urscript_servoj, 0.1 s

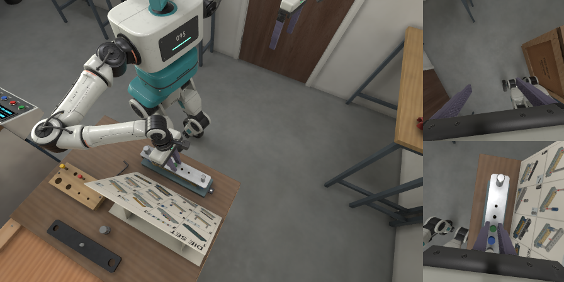R joints 65 75 -67 125 -101 87 36, 388 -315 106, 13 3 -99, 22 -97 0, 23. L joints -21 131 37 98 -51 93 -150, 407 330 346, 0 0 -100, 0 -100 0, 128. Torso joints 327. Base. Camera 686 -488 910, -28 38 -88, 76 64 4
servoj([1.1378, 1.3076, -1.1697, 2.1894, -1.7541, 1.5098, 0.6317]) # right
rq_move(209) # right
servoj([-0.3651, 2.2864, 0.6498, 1.7175, -0.8919, 1.6219, -2.6136]) # left
rq_move(0) # left
set_torso([0.327])
set_base([0.000, 0.000, 0.0000])

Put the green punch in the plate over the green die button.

servoj([1.1364, 1.3070, -1.1710, 2.1891, -1.7563, 1.5083, 0.6320]) # right
rq_move(200) # right
servoj([-0.3658, 2.2872, 0.6501, 1.7165, -0.8915, 1.6220, -2.6138]) # left
set_base([0.000, 0.000, -0.0001])
